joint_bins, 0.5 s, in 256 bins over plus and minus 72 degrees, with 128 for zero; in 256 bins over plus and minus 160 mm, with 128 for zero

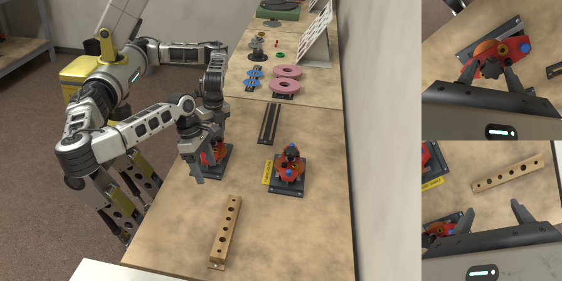R joints 109 71 -97 125 -97 87 64, 415 -291 953, 34 -7 -94, -19 -98 0, 80. L joints 91 8 -85 94 -89 95 -139, 388 -39 900, 0 0 -100, 71 70 0, 60. Torso joints 327. Base. Camera 582 -1145 1639, -15 82 -56, 98 18 1

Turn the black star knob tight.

128 128 128 128 128 128 128 186 128 128 127 128 128 128 234 139 128 128 128 128
